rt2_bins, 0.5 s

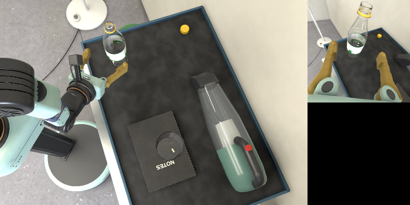R 199 301 1103, -7 89 -44, 100 8 0, 100. Camera 449 81 1750, -11 25 -96, 90 43 1

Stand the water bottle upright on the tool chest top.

0 128 127 129 128 127 126 0
